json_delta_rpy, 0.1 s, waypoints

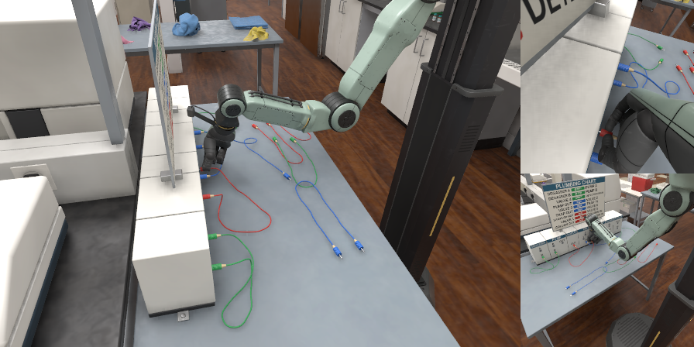R 692 35 40, 34 36 -87, -7 -91 -40, 0, tips 21 42 128, 25 67 131, 8 54 76, -13 52 68. Base. Camera 685 953 680, -15 -80 -58, -98 18 0

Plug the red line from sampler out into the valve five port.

{"arm": {"position": {"x": 8.5, "y": 1.2, "z": 1.2}, "rotation": {"roll": 0.0, "pitch": -0.2, "yaw": 0.0}, "thumb": {"thumb_x": 4.7, "thumb_y": 21.7, "thumb_z": -12.4}, "index": {"index_x": 5.1, "index_y": -21.6, "index_z": -14.5}, "middle": {"middle_x": 0.0, "middle_y": 0.0, "middle_z": -0.5}, "ring": {"ring_x": 0.0, "ring_y": -0.6, "ring_z": -0.1}}, "base": {"forward": 0.1, "left": 0.0, "turn_left": 0.0}}
